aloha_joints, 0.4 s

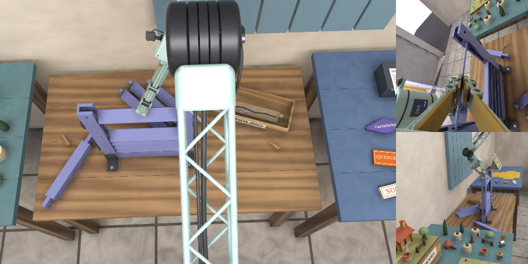R joints 10 55 84 30 88 88, 740 40 369, -52 60 -60, 69 -12 -72, 5. Torso joints 209. Camera 215 -14 1428, 36 -8 -93, -22 -98 0
[0.183, 0.956, 1.461, 0.522, 1.533, 1.542, 0.03, 0.209]

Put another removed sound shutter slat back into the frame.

[0.183, 1.052, 1.459, 0.525, 1.440, 1.495, 0.00, 0.209]
